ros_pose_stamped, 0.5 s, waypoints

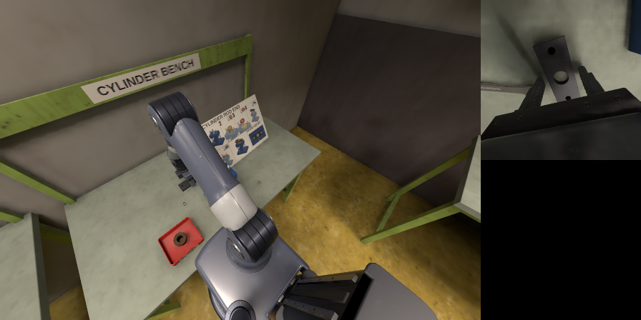R 522 -5 18, 0 0 -100, -100 2 0, 64. Base. Camera -3 102 780, 46 -42 -78, -68 -73 0
pose: {position: {x: 0.5221, y: -0.0052, z: 0.0184}, orientation: {x: 0.701, y: -0.713, z: -0.001, w: 0.001}}
gripper: {position: 0.0639}
base: {forward: 0.0000, left: 0.0000, turn_left: 0.000}

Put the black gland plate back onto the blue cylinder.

pose: {position: {x: 0.5221, y: -0.0049, z: 0.0136}, orientation: {x: 0.701, y: -0.713, z: -0.001, w: 0.002}}
gripper: {position: 0.0239}
